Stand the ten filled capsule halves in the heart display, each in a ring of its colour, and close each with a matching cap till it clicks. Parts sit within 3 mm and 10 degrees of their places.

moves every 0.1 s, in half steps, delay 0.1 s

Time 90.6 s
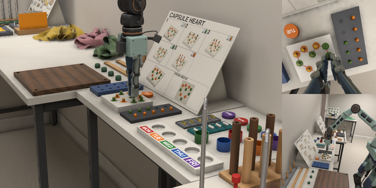C519 R493619611500600500546500411009e445484576

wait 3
R501504498
R501508498
R500508500e508508493
R500508500e506508492
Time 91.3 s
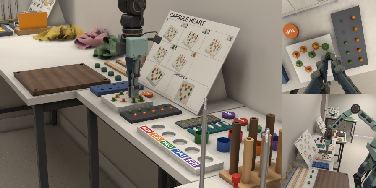C519 R493620611500600500546500411009e445485576

Re504504498
R500504500
hold
hold
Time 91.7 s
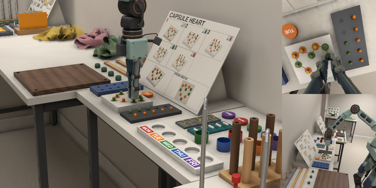C519 R493621611500600500546500411009e446486575

hold
R500506500
R500512500
R500514500
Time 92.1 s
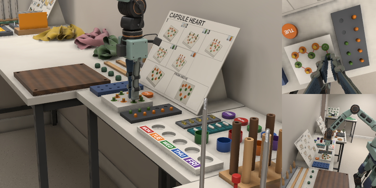C519 R493622611500600500546500411009e446486575

R500514500
R500516500
R498518499
hold
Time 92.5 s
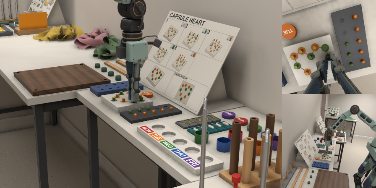C519 R493623611501600500546500411009e447487576

hold
R498510499
R498504499
R498502499
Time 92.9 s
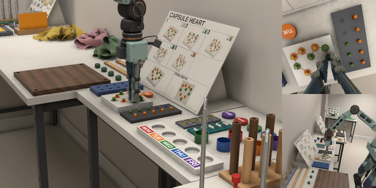C519 R493623611501600500546500411009e447487576

R498500499500500500510
R500500500500500500506
hold
hold
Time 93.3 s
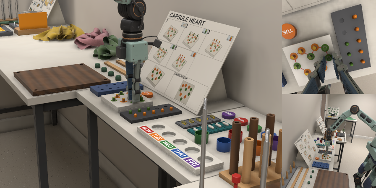C519 R494623611501600500546500411017e447487576

hold
hold
R500494500
R500486500
R501480498
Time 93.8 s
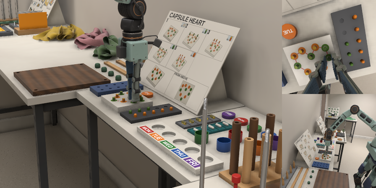C519 R494622611501600500546500411015e447487576

R504480495
R516482487
R526488477
R536498470
